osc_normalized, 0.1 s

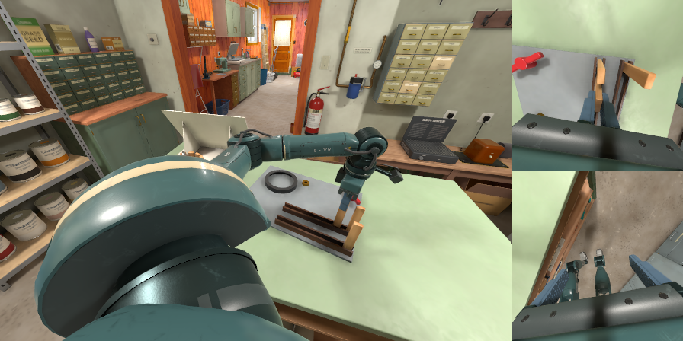R 379 -171 1079, 0 0 -100, 0 -100 0, 110. L 492 311 976, 0 0 -100, -90 -44 0, 11. Base. Head 63 35. Camera 70 78 1388, 37 72 -58, 89 -46 0

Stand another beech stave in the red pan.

[0.000, 0.000, 0.000, 0.000, 0.000, 0.000, -1.00, -0.010, 0.008, 0.079, 0.000, 0.000, 0.007, 1.00, 0.000, 0.000, 0.000, 0.000, 0.000]
